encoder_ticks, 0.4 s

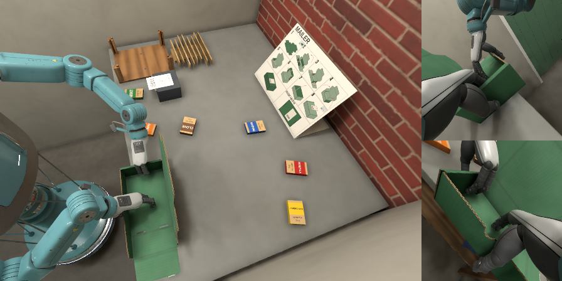R joints 35 16 -31 108 15 -89 16, 521 -126 800, -4 -9 -100, 94 32 -6, 89, tips 16 -3 124, 20 101 125, 3 101 124. L joints 72 26 -75 76 97 -50 -46, 546 24 807, 2 -15 -99, -14 98 -15, 4, tips 16 -39 123, 21 -58 124, 4 -58 124. Torso joints 244. Base. Camera 730 -331 1617, 9 49 -87, 99 -11 5
2450,2229,1694,3281,2221,1035,2229,89,16,-3,124,20,101,125,3,101,124,2869,2341,1200,2915,3147,1475,1521,4,16,-39,123,21,-58,124,4,-58,124,244,0,0,2048

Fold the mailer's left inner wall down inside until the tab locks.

2474,2189,1623,3249,2196,1014,2285,91,15,-5,125,21,100,125,4,102,126,2851,2419,1220,2975,3166,1461,1498,0,19,-62,113,20,-43,118,4,-50,121,245,0,0,2048
